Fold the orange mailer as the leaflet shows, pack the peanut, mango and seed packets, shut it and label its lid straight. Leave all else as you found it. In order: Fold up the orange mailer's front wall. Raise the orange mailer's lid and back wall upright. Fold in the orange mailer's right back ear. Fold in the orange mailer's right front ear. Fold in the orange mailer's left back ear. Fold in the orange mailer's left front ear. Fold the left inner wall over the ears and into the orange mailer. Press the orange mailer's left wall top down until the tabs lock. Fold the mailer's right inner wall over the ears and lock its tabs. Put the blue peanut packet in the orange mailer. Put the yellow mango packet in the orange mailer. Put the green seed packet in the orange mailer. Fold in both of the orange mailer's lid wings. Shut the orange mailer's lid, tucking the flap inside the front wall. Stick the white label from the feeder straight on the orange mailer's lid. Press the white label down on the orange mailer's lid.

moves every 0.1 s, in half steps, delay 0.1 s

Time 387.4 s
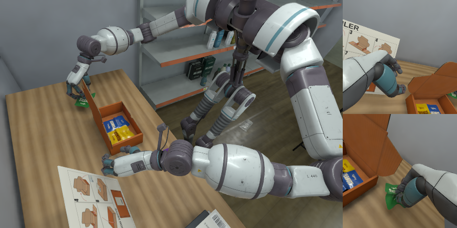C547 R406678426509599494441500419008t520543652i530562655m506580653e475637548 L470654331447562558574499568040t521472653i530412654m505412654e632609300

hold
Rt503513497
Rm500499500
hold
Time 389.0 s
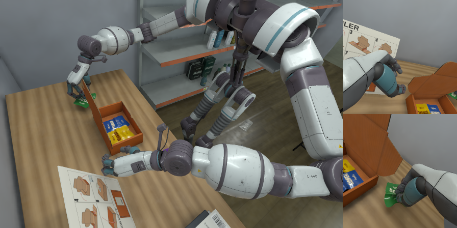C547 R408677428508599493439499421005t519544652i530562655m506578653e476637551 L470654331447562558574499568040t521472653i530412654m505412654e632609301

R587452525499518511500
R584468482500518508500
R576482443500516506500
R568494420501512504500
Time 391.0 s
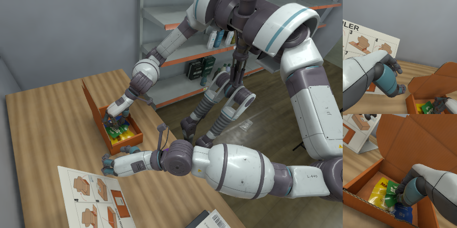C547 R456690391490599493418488445005t518545652i530562655m506578653e494665522 L470654331447562558574499568040t521472653i530412654m505412654e632609300

R500502500
hold
hold
hold
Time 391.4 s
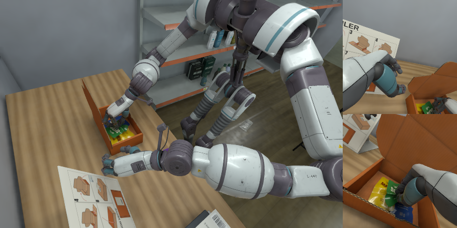C547 R456690391490599493418488445005t518544652i530562655m506578653e495665522 L470654331447562558574499568040t521472653i530412654m505412654e632609300

hold
hold
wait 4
Rt504505498i500498499m500503500
R500498500t503490500i500516501m499510501
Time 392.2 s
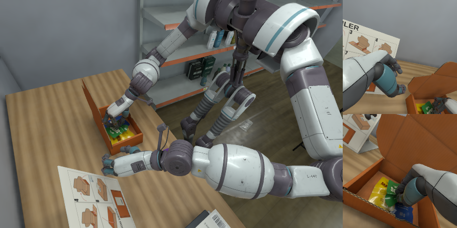C547 R456690391490599493418488445005t518545652i530562655m506578653e495665522 L470654331447562558574499568040t521472653i530412654m505412654e632609300

Rt503479501i500530501m499515502
Rt502477501i500529500m500513501
Rt500486501i500516499
Ri500508499
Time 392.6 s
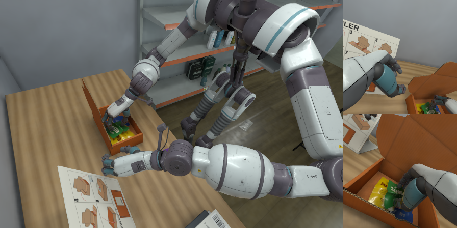C547 R456690391490599493418488445047t522524653i530590655m506593655e494665522 L470654331447562558574499568040t521472653i530412654m505412654e632609300

Rt500499500
Ri500502500
hold
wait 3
R500498500
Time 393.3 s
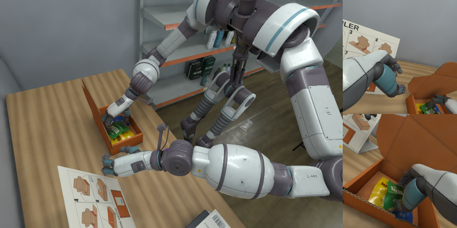C547 R456690391490599493418488445052t521522653i530594655m506595654e494665522 L470654331447562558574499568040t521472653i530412654m505412654e632609300

hold
R500498500
R500498500
hold
R500498500
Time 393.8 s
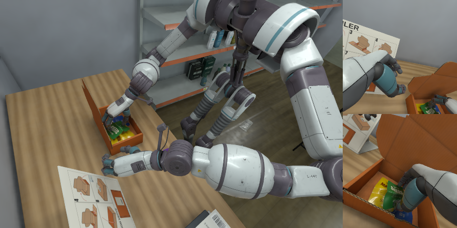C547 R456689391490599493418488445052t521522653i530594655m506595654e494665522 L470654331447562558574499568040t521472653i530412654m505412654e632609300

hold
hold
hold
R500498500
R501488502
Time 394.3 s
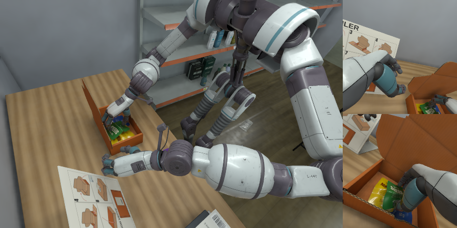C547 R456689391490599493418488445052t521522653i530594655m506595654e494665522 L470654331447562558574499568040t521472653i530412654m505412654e632609300

R503474503
R508452506
R512432507
R513418509e475484484
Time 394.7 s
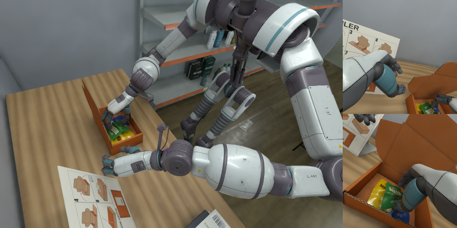C547 R457682392490599493418488445052t521522653i530594655m506595654e492664521 L470654331447562558574499568040t521472653i530412654m505412654e632609300

R513418509e473482482
R508446506
R504478501
hold
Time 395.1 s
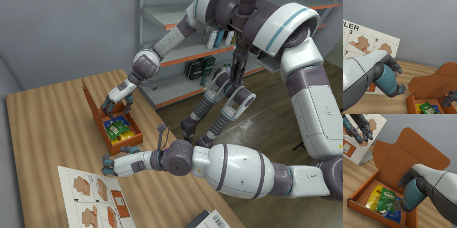C547 R459668393490599492418487445052t521522653i530594655m506595654e489662519 L470654331447562558574499568040t521472653i530412654m505412654e632609300

R500500500
hold
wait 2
R500498500
hold
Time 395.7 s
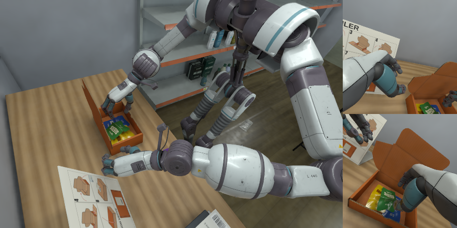C547 R459668393490599493418488445052t521522653i530594655m506595654e489662518 L470654331447562558574499568040t521472653i530412654m505412654e632609300

hold
hold
R473490538491500490500t500503500i500496500m500497500
R445482576480502480500t500505500i500494500m500495500
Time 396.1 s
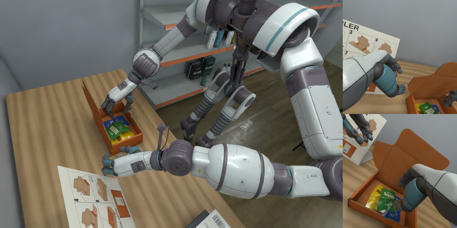C547 R459667394491599492418488444052t521522653i530594655m506595654e489662518 L470654331447562558574499568040t521472653i530412654m505412654e632609300

R432476598473502476500t500505500e507464630
R432478598473502476500t500502500m500499500e511458629
R433478594475502475500t500507499i500495499m500498500e515454620
R435478591475504475500t500501500i500500499e519452613
